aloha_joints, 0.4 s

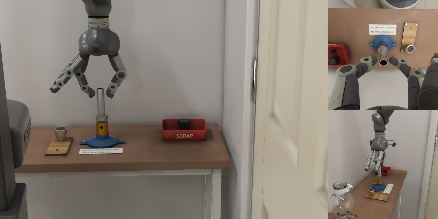R joints 22 26 -10 108 -6 54 -133, 503 -257 160, 0 2 -100, 15 99 2, 29, tips 0 -27 176, 30 123 159, 0 25 178, -30 125 157. Torso joints 746. Camera -972 -257 570, 95 -11 -31, -12 -99 -1
[0.388, 0.461, -0.181, 1.887, -0.113, 0.950, -2.324, 0.19, 0.000, -0.027, 0.176, 0.030, 0.123, 0.159, 0.000, 0.025, 0.178, -0.030, 0.125, 0.157, 0.746]

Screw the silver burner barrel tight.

[0.497, 0.464, -0.038, 1.876, -0.225, 0.963, -2.855, 0.13, 0.000, -0.022, 0.176, 0.030, 0.125, 0.157, 0.000, 0.021, 0.178, -0.030, 0.124, 0.158, 0.746]
